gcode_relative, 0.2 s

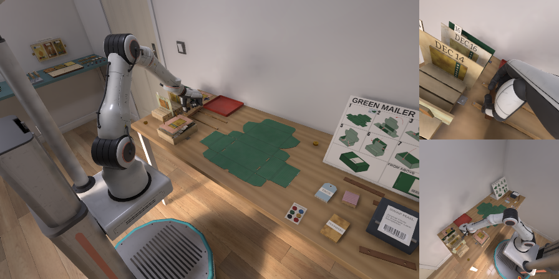R 684 295 28, 5 14 -99, 100 0 5, 4, tips 24 48 155, 26 85 156, 9 62 106, -14 57 94, -30 56 85. Base. Camera -144 -701 749, 55 58 -60, 66 -74 -10

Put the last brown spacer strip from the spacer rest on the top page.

G91 G1 X-0.8 Y-0.5 Z0.9 A-0.1 B0.1 C-1.5 S8.7
M100 (thumb) -0.2 -4.7 0.0
M100 (index) -0.9 4.9 1.0
